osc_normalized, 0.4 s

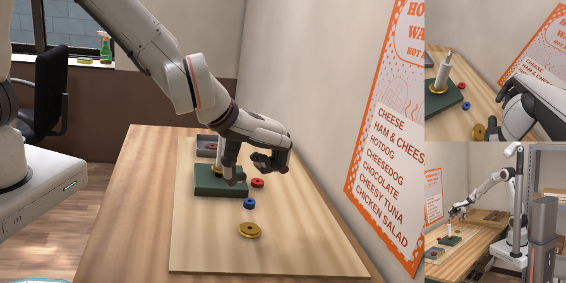R 630 160 960, 10 20 -97, 67 71 22, 23, tips 24 36 155, 24 98 157, 9 62 106, -14 57 93, -30 55 84. Camera 742 -517 1321, -28 88 -39, 94 34 9

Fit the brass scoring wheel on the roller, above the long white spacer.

[0.035, -0.055, -0.368, -0.065, 0.271, -0.077, 0.67, 0.000, 0.000, 0.000, 0.000, 0.000, 0.000, 0.000, 0.000, 0.000, 0.000, 0.000, 0.000, 0.000, 0.000, 0.000]
